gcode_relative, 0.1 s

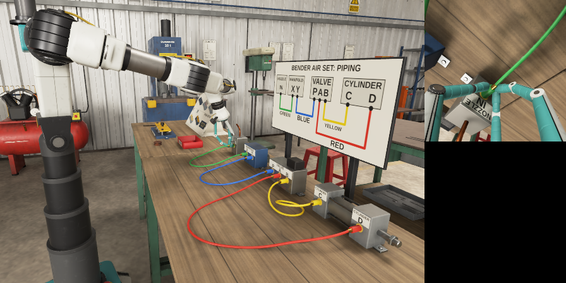R 739 10 46, 32 -1 -95, 3 100 0, 5, tips 0 -18 196, 5 2 199, -2 3 200. Camera -57 -1014 419, 54 80 -27, 83 -56 0

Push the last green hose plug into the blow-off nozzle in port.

G91 G1 X-2.9 Y1.3 Z-0.4 A0.0 B0.0 C0.0 S33.1
M100 (thumb) 0.0 -1.4 1.1
M100 (index) 3.4 1.6 1.9
M100 (middle) -2.7 1.6 1.2
